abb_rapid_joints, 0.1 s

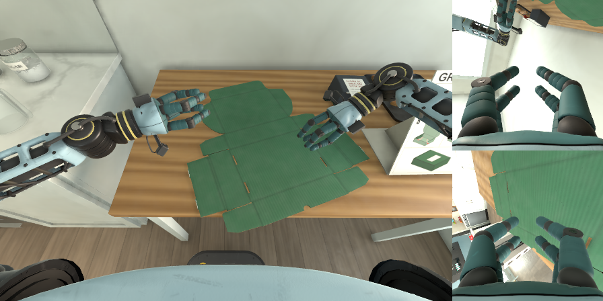R joints 71 67 -76 91 -52 84 -90, 439 -238 100, -23 67 -71, 23 -67 -71, 25, tips 19 -21 131, 19 20 131, -19 21 131, -19 -20 131. L joints 33 74 -46 135 -31 8 35, 436 62 242, 45 -89 -1, 82 42 -39, 25, tips 19 21 131, 19 -21 131, -19 -21 131, -19 21 131. Torso joints 668. Base. Head 0 56. Camera 124 0 516, 56 0 -83, 0 -100 0
T_ROB_R: MoveAbsJ [71.0,67.2,-76.0,90.9,-52.2,84.4,-89.7], vmax, fine, tool0;
T_ROB_R: g_MoveTo 25.4;
T_ROB_R: Set_thumb [18.6,-21.1,131.3];
T_ROB_R: Set_index [18.6,20.5,131.2];
T_ROB_R: Set_middle [-18.6,20.5,131.2];
T_ROB_R: Set_ring [-18.6,-20.5,131.2];
T_ROB_L: MoveAbsJ [33.0,73.9,-46.1,135.2,-30.7,7.9,35.4], vmax, fine, tool0;
T_ROB_L: g_MoveTo 25.3;
T_ROB_L: Set_thumb [18.6,20.6,130.9];
T_ROB_L: Set_index [18.6,-20.8,130.8];
T_ROB_L: Set_middle [-18.6,-20.9,130.8];
T_ROB_L: Set_ring [-18.6,20.8,130.8];
Set_torso [667.7];
Set_base [0.0,0.0,0.0];
Set_head [0.1,56.0];

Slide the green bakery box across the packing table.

T_ROB_R: g_MoveTo 25.6;
T_ROB_R: Set_thumb [18.6,-21.2,131.3];
T_ROB_R: Set_index [18.6,20.6,131.3];
T_ROB_R: Set_middle [-18.6,20.6,131.3];
T_ROB_R: Set_ring [-18.6,-20.6,131.3];
T_ROB_L: MoveAbsJ [46.5,66.8,-59.7,135.1,-59.0,22.1,27.5], vmax, fine, tool0;
T_ROB_L: g_MoveTo 25.0;
T_ROB_L: Set_thumb [18.6,20.4,131.5];
T_ROB_L: Set_index [18.6,-20.5,131.6];
T_ROB_L: Set_middle [-18.6,-20.5,131.6];
T_ROB_L: Set_ring [-18.6,20.5,131.6];
Set_base [0.1,-0.1,0.0];
